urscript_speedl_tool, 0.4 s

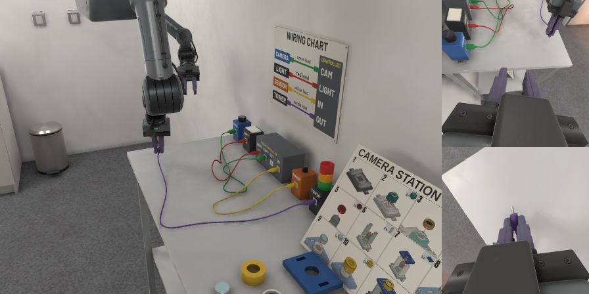R -235 628 1345, -3 98 22, 99 0 10, 12. L -135 503 1658, 11 57 -82, -99 0 -13, 30. Base. Camera 685, 0 42 91, 100 1 0

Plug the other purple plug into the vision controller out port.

speedl(in_tool([-0.110, 0.237, -0.060, -0.22, 0.00, 0.99]), a=5) # right
rq_move(255) # right
speedl(in_tool([0.000, 0.000, 0.000, 0.00, 0.00, 0.00]), a=5) # left
rq_move(174) # left
set_base([0.000, 0.000, 0.000])
